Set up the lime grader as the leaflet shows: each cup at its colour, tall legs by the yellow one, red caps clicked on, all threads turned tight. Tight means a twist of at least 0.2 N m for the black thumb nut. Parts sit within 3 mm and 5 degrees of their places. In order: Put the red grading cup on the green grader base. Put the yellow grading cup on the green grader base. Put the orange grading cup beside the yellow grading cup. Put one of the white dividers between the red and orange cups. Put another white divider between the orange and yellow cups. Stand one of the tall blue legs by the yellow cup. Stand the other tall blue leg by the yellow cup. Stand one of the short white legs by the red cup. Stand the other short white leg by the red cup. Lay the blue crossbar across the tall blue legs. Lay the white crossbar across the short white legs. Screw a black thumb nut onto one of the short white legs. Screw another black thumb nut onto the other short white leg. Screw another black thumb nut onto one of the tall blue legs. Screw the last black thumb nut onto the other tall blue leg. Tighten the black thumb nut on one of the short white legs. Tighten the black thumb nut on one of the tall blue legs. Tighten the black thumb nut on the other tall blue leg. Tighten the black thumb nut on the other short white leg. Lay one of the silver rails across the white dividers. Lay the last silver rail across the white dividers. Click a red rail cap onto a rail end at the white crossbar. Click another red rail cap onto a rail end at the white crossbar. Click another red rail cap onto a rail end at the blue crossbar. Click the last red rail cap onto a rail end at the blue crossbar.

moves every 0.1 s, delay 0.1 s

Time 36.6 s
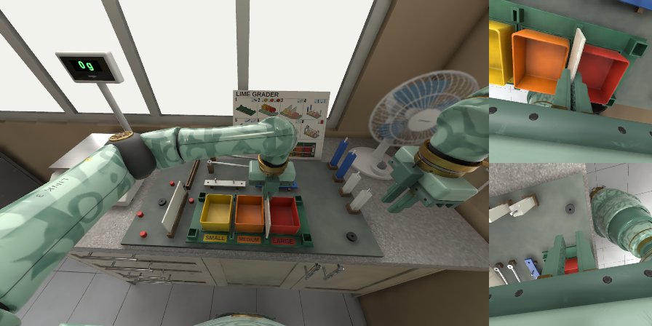C544 R585583300500600499495499400016e635529249 L517605321499600501600501496003e446553310

L500510500
L500511500
L500510500
L500508499
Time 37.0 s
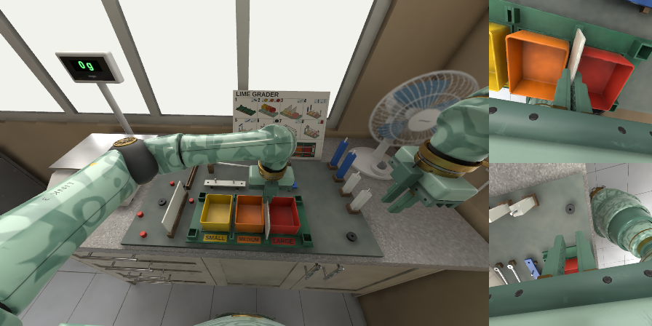C544 R585583300500600499495499400016e635529249 L517610321499600501600501496003e446556309

L500505499
hold
hold
L500500500500500500513
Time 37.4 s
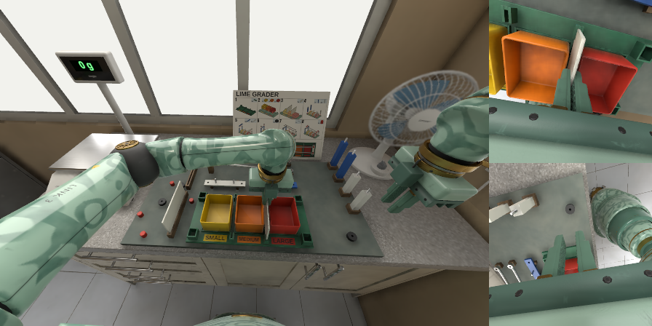C544 R585583300500600499495499400016e635529249 L517611321499600501600501496003e446558309

hold
hold
hold
L499495499
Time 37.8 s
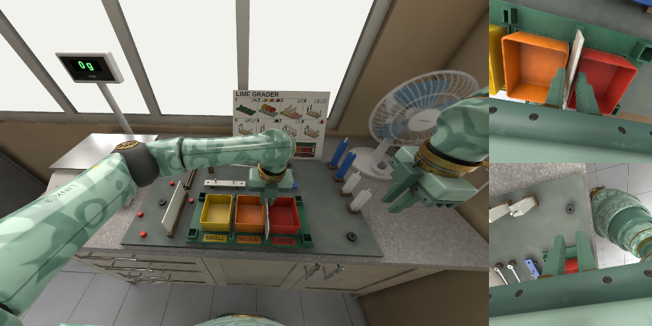C544 R585583300500600499495499400016e635529249 L517611321499600501600501496016e446558309

L499488499
L500475500
L500461500
L500453499
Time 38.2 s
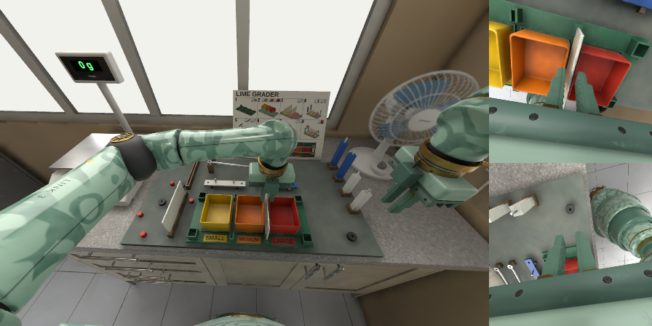C544 R585583300500600499495499400016e635529249 L517604321499600501600501496016e446554309

L499452499
L499460499
L500472500
L500485500
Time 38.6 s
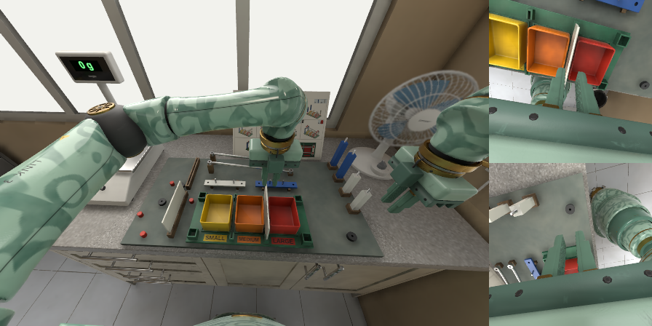C544 R585583300500600499495499400016e635529249 L517586321499600501600501496016e446540311

L500494500
hold
hold
B500500501
B500500510
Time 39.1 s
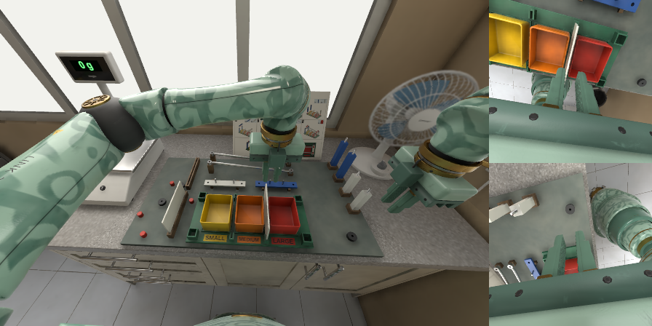C544 R585583300500600499495499400016e635529249 L517583321499600501600501496016e446537311

B499500527
B498500545
B498500556
B497501561
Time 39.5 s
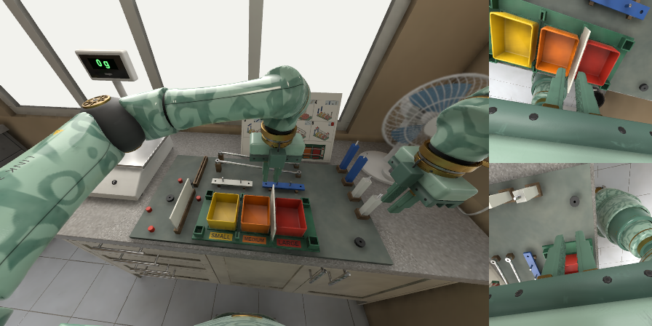C544 R585583300500600499495499400016e635529249 L517583321499600501600501496016e446537311

B497501558
B498500547
B499500531
hold
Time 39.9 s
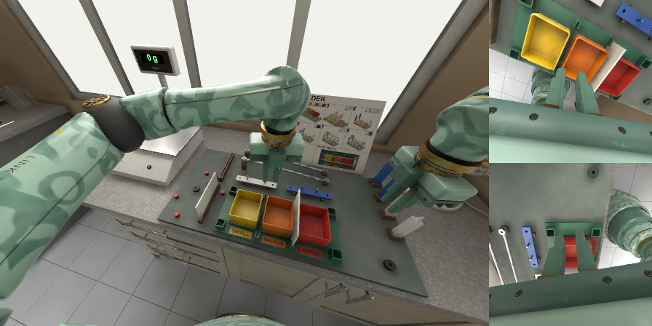C544 R585583300500600499495499400016e636529249 L517583321500600501600501496016e447537311

hold
hold
hold
hold
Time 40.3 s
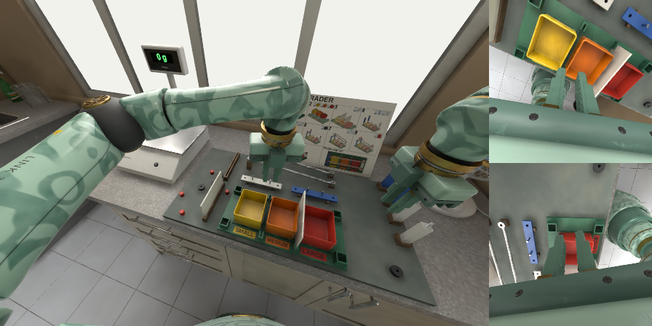C544 R585583300500600499495499400016e635529249 L517583321499600501600501496016e446537311

L491504503500502500510
L480509508500504500500
L465517514500506500500
L453523519500508500500
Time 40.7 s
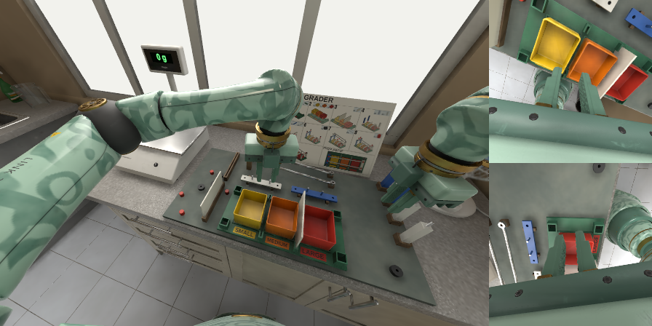C544 R585583300500600499495499400016e635529249 L513585323499600501600501493026e442539311

L445527522500509500500
L443527523500510500500
L445526522500509500500
L451524520500508501500
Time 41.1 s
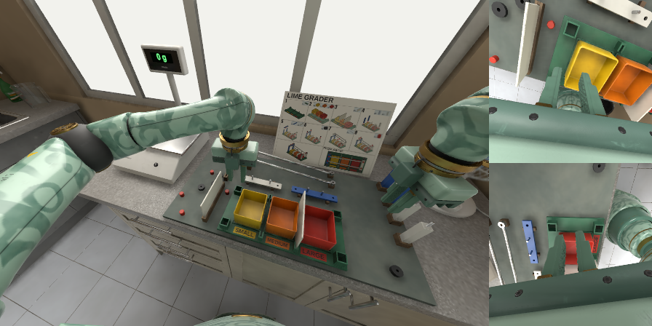C544 R585583300500600499495499400016e635529249 L491596331500600501598501480026e424550308

L463518515501506501500
L477512510501504501500
L490505505
L497501501500501500500
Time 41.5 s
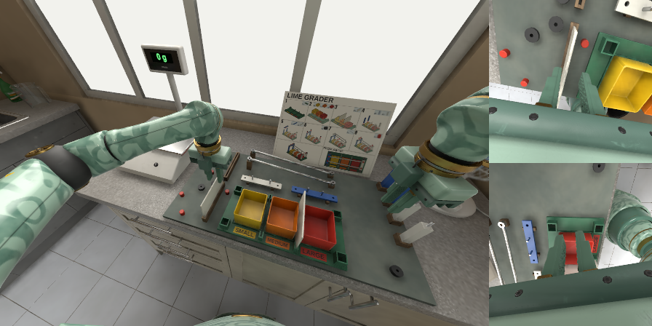C544 R585583300500600499495499400016e636529249 L475604338499600501596501471026e413557304

hold
hold
L500505498
L500510497
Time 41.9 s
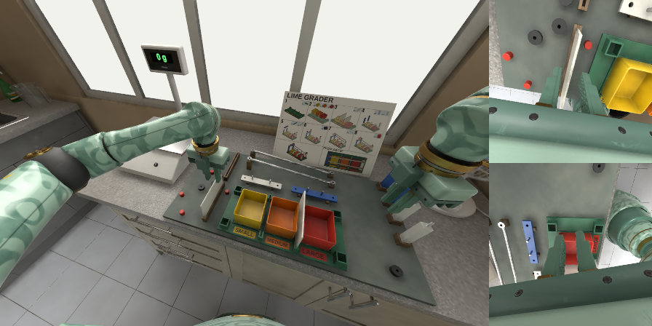C544 R585583300500600499495499400016e635529249 L474605338499600501595501470026e412557303

L500516498
L500518499
L500516500
L500512500
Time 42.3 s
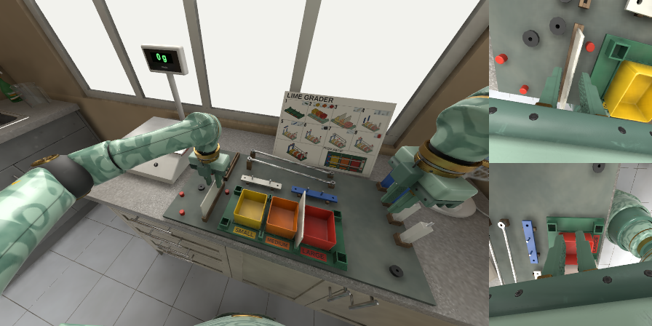C544 R585583300500600499495499400016e635529249 L474612338499600501595501470026e412561302

hold
hold
L500500499
L500500499500500500474
hold
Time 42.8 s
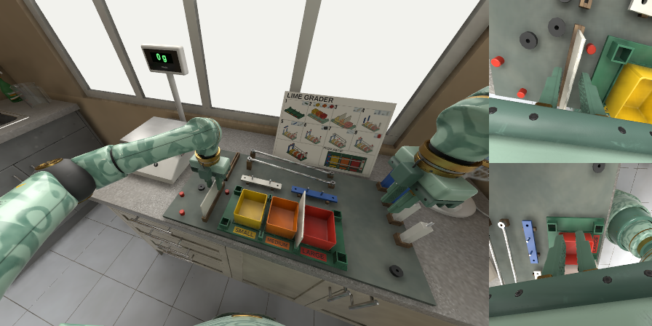C544 R585583300500600499495499400016e635529249 L474614338499600501595501470026e412563302

hold
hold
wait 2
L500494500
L500486500
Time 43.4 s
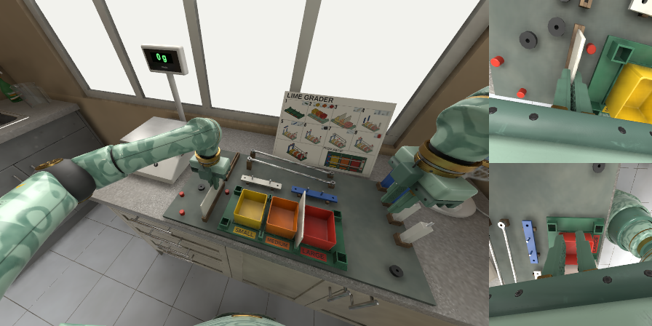C544 R585583300500600499495499400016e635529249 L474614338499600501595501470003e412563302

L500474499e500486504
L502463498e501479506
L512459495
L526462491
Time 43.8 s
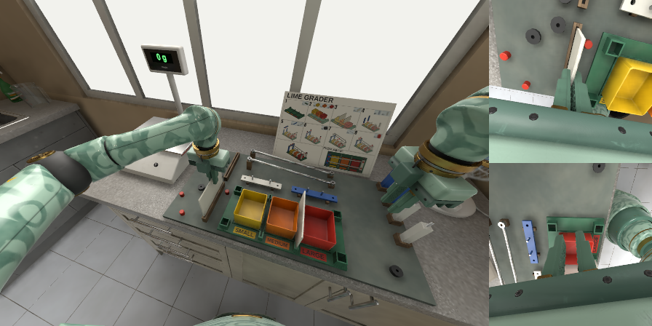C544 R585583300500600499495499400016e635529249 L475604337499600501595501470003e412558303

L542474485
L555486480
L561494477
L560496478500500500500
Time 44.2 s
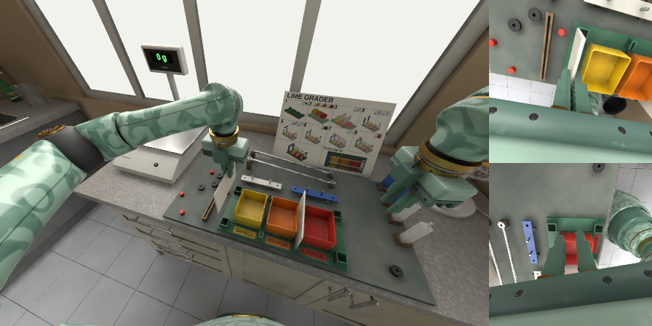C544 R585583300500600499495499400016e635529249 L491593332499600501595501470003e424548309

L555498479
L548502482
L532515489
L516528494
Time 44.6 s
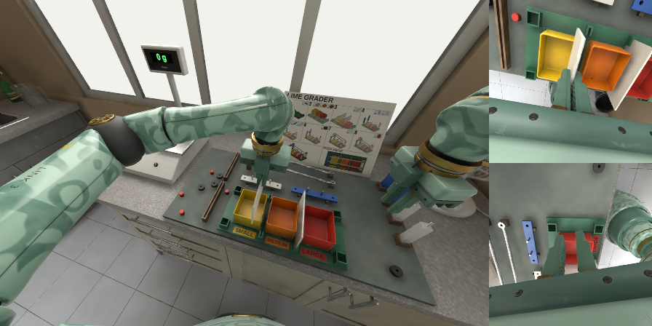C544 R585583300500600499495499400016e635529249 L514592324498600501595502470003e445545311

L505529498e504527496
L501522499
L500512499
hold
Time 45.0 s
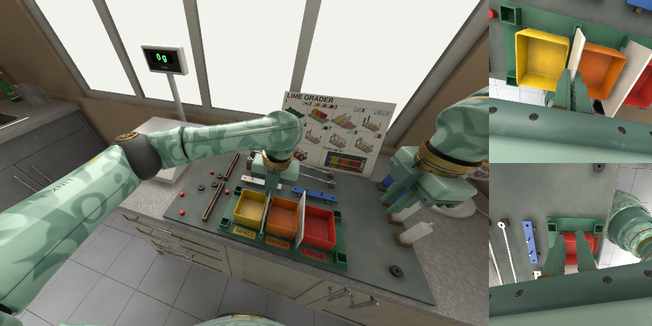C544 R585583300500600499495499400016e635529249 L519603322499600501595502470003e449554309

hold
hold
hold
hold
L500501500
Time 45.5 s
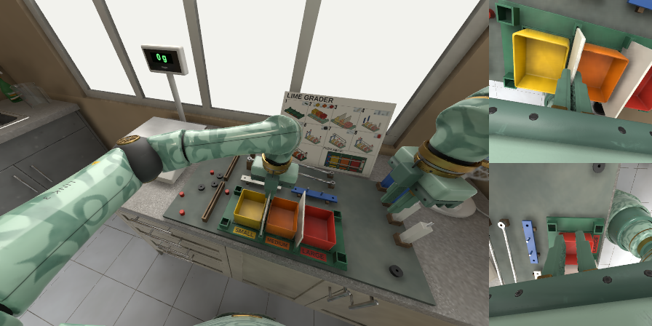C544 R585583300500600499495499400016e635529249 L519604322499600501595502470003e449555309

L500503500
L500506500
L500509500
L499511500
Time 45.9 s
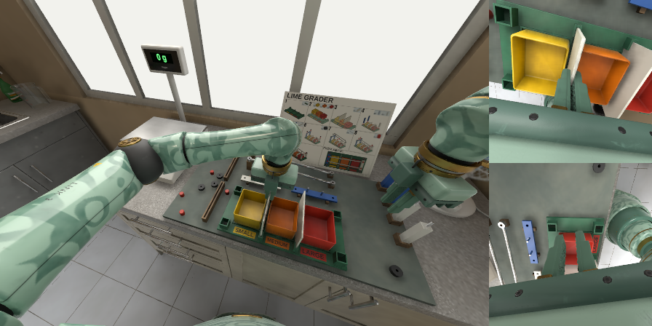C544 R585583300500600499495499400016e635529249 L519606322499600501595502470003e449556309

L499511500
L500510500
L500508499
L500505499
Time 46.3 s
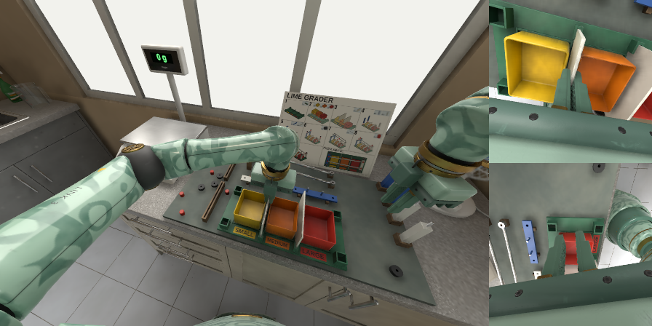C544 R585583300500600499495499400016e635529249 L519611322498600501595502470003e449559308

hold
hold
L500501500500500500513
hold
hold
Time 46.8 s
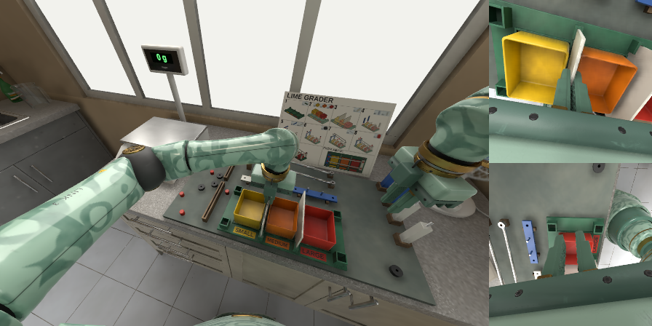C544 R585583300500600499495499400016e635529249 L519612322499600501595502470005e449560308

hold
R504500502500501500524 L499494499
R511500507500502500500 L499486499
R521501514500503500500 L499476501
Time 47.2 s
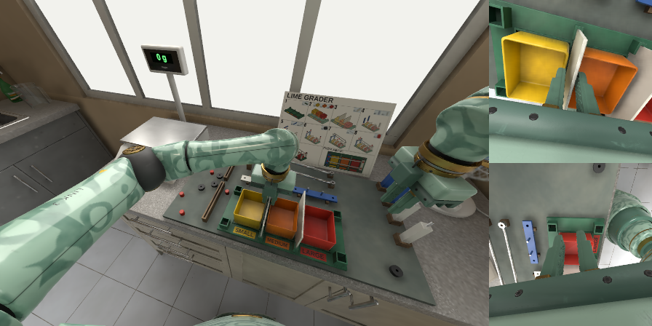C544 R585584300500600499494499400034e635529249 L519611322499600501595502470016e449560308

R533502522500505500500 L497467503
R543503529500507500500 L488467510
R548503532501508499500 L475476519
R550504534501508499500 L463484529
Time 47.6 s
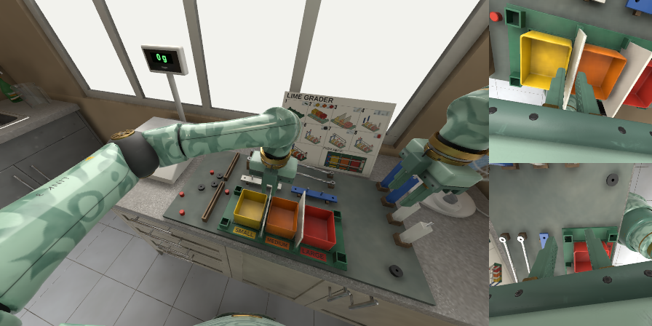C544 R598585309500600499487499401040e636530248 L517599324499600502595502470016e447551310

R550504535500508499500 L456487534
R549503533500508499500 L452488537
R545503531501507499500 L452489537
R536502524501506499500 L453489537
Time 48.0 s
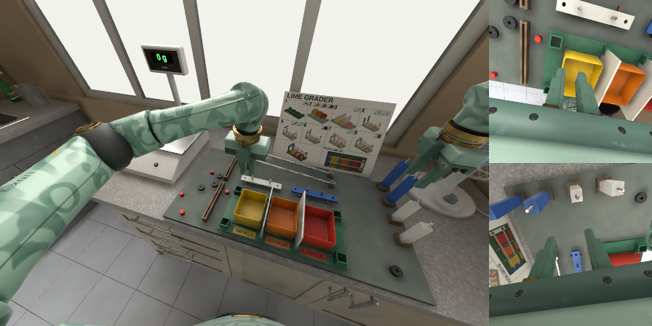C544 R620586322500600498476498403040e634530253 L499593338499600501595501470016e434548310

R525501516501504499500 L452489537
R513501509501502499500 L452488537
R505500504 L453488536
L454489536
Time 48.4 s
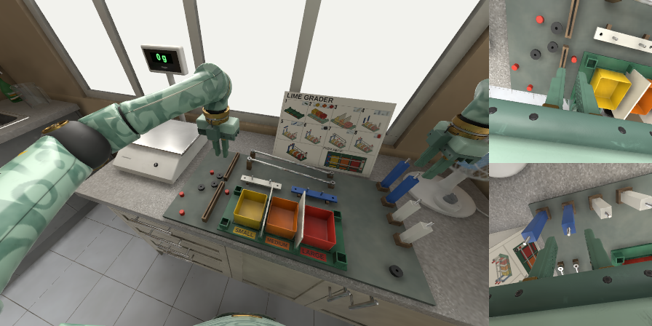C544 R631587330500600498470498405040e632530258 L479588353499600500595501470016e424546309

R500499500 L458490533
L466492526
L477495518
L488497509
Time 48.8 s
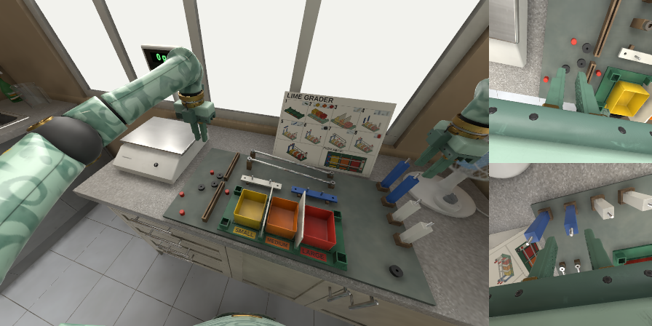C544 R631587330500600499470499405040e632530258 L461584367499600500595501470016e422544309

L496498503
hold
hold
R500507499
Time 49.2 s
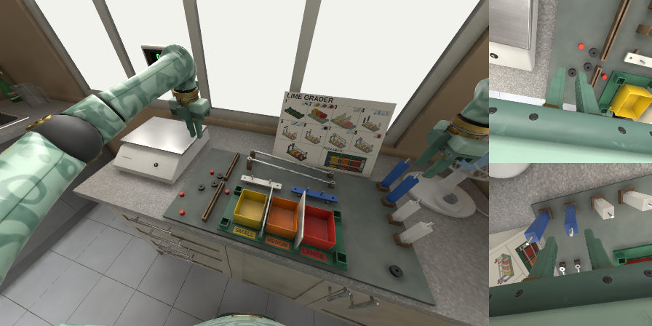C544 R631587330500600499470499405040e632530259 L458583370499600500595501470016e422544309

R500515499500501500500
R500522498
R499524498
R499525499
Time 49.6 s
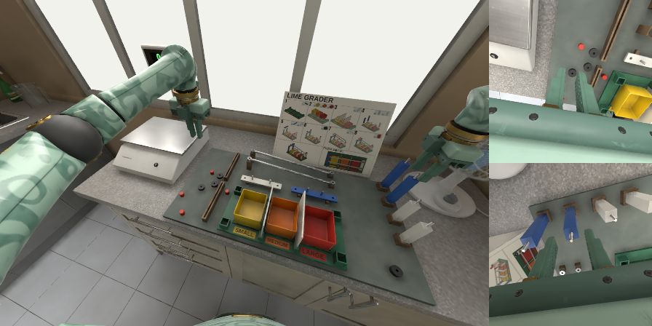C544 R632593330500600499469499405040e632532259 L458583370498600500595502470016e422544309

R499524499
R500520500
R500514500e499500503
R500507500e499499502
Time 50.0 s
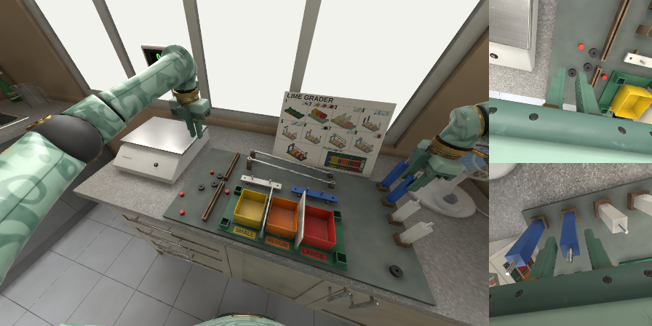C544 R631603330501600499469499405040e632535259 L458583370498600500595502470016e422544309

R500501499
hold
hold
hold
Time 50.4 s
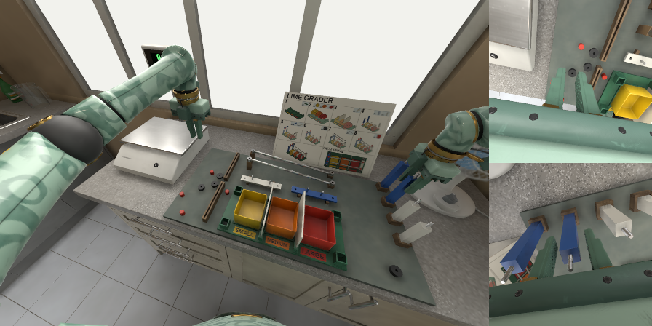C544 R631605330501600499469499405040e632535260 L458584370498600500595502470016e422544309

R500500500500500500460
hold
hold
R500499499
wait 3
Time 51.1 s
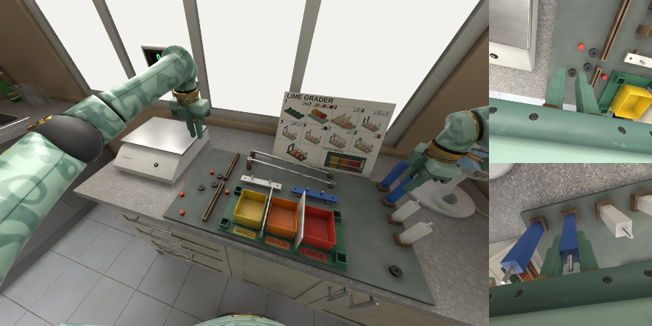C544 R631605330500600499469499405019e632535260 L458584370498600500595502470016e422544309

R499494500
R499486500
R499474499
R496463498500499500500
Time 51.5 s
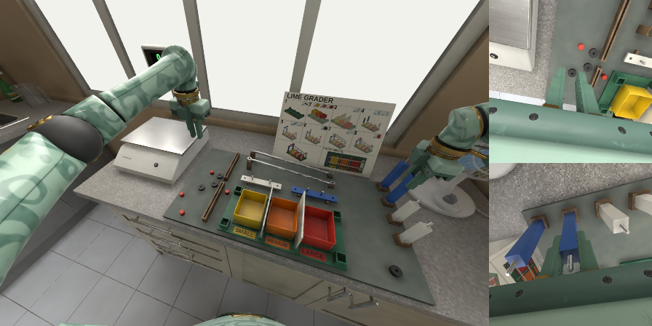C544 R631602330501600499469499405019e632535259 L458584370498600500595502470016e422544309

R482460496500494500500
R467463495500489500500
R451473493499485500500
R440483491499482500500
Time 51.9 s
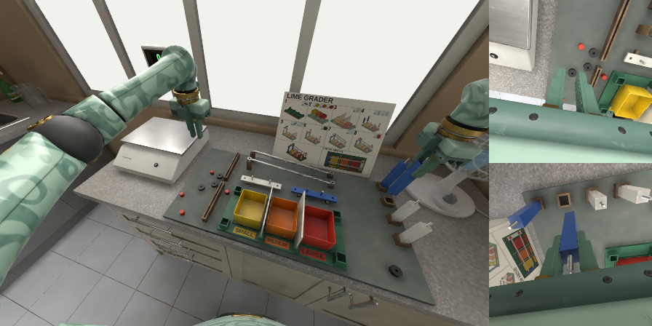C544 R622586329501600500479500402019e632530257 L458584370498600500595502470016e422544309

R435489489500480500500
R435489489500480501500
R435489489499480501500e488488518
R434490489499480501500e484485522
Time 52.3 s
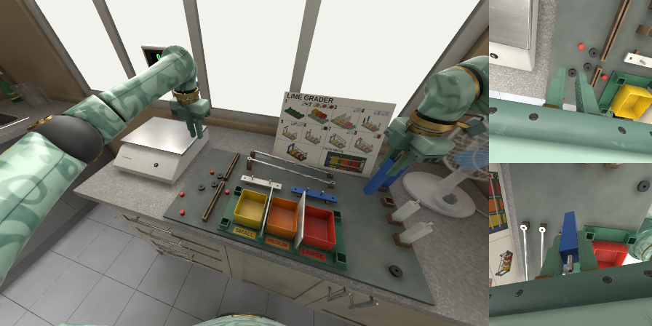C544 R595581325501600500507500400019e630526261 L458584370498600500595502470016e422544309

R435490489499480501500
R435490489500480501500
R434490489500479501500
R435490489500479501500
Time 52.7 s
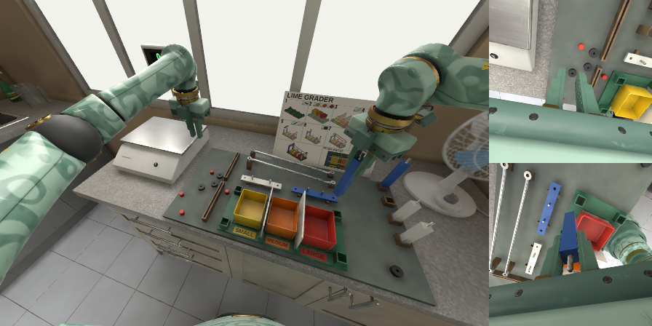C544 R568576321501600500536499407019e622519271 L458583369498600500595502470016e422544309

R434490489499479501500
R434490490499480501500
R435490490500480501500
R435490489500480501500
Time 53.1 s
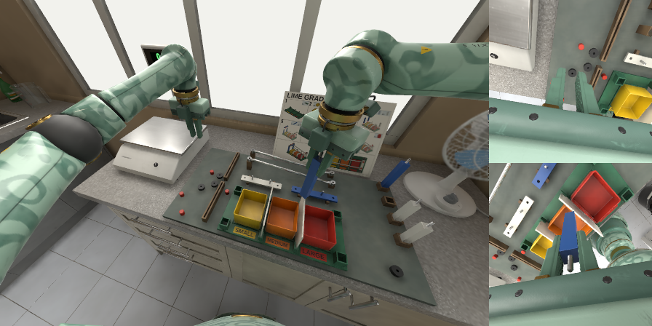C544 R541572317501600499562499421019e607514284 L458583369498600500595502470016e422544309

R435490489500480501500
R435490489500480501500
R434490489500479501500
R435490490500480501500
